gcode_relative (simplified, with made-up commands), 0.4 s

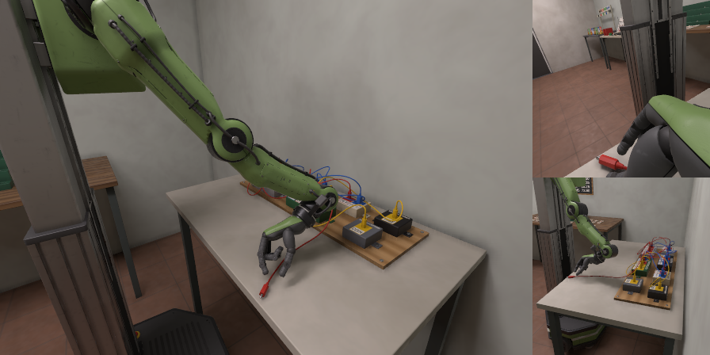R 303 -366 842, -46 -52 -72, -75 66 0, 13, tips 15 27 124, 15 67 125, 6 43 74, -10 40 66. Base. Camera 58 -775 1258, 46 81 -36, 87 -50 -2

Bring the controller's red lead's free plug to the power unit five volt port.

G91 G1 X-24.0 Y-4.3 Z-13.8 A-0.7 B1.0 C0.4 S13.2
